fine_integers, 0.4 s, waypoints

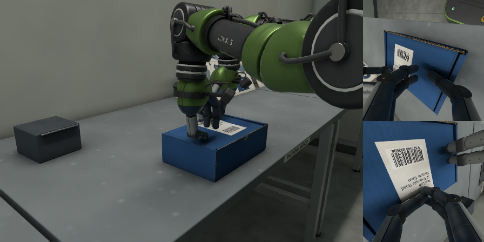R 532 44 87, -6 56 -83, -10 82 56, 0, tips 0 1 143, 12 5 146, -12 5 147. L 444 116 96, 22 -51 -83, -31 77 -56, 17, tips 0 16 144, 12 -18 147, -12 -18 147. Base. Camera -52 531 317, 78 -54 -30, -57 -82 1
53198,4362,8745,1730,-29685,-9159,0,0,87,14298,1151,507,14604,-1152,530,14661,44450,11584,9584,-5616,28396,-8654,1703,0,1625,14441,1151,-1816,14690,-1152,-1760,14683,0,0,0

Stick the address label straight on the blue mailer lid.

49849,3026,8745,1761,-29618,-9033,34,0,150,14255,1152,242,14455,-1151,-77,14504,44433,11546,9149,-5869,28305,-8671,2990,0,2920,14843,1152,-1733,14651,-1152,-1730,14641,-19,-11,-1
